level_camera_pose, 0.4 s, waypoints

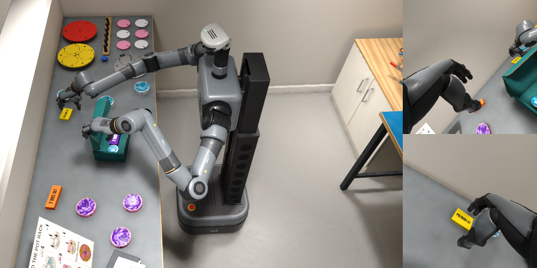R -601 1483 1312, 0 100 -1, -99 0 11, 72, tips 17 2 124, 28 91 125, 6 91 124, -17 92 121. L -345 1206 925, -31 95 8, 92 32 -24, 59, tips 17 -9 124, 27 -84 124, 6 -84 124, -16 -85 121. Base. Camera 2408, 4 79 62, 100 -5 0
R350871578500600499401500511072t500500500i500500500m500500500r500500500 L414801481469595508592532476059t500500500i500500500m500500500r500500500 B500500500

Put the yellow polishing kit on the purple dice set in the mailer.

R382856596481598494404480478073m500500501r500499500
